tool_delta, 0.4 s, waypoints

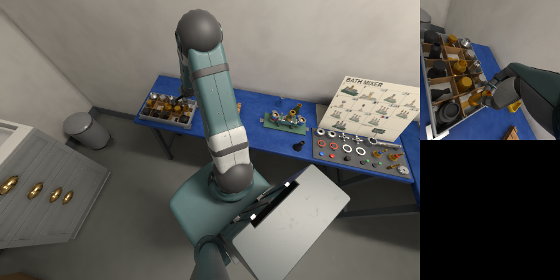R -141 729 633, 0 100 0, -35 0 94, 12, tips 15 32 124, 21 59 125, 4 59 125. Base. Head -38 62. Camera 856, 0 88 47, 100 0 0

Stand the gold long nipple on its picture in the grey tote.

R502498505497496495488t501514495i500490497m500495498 B500500500 E499500
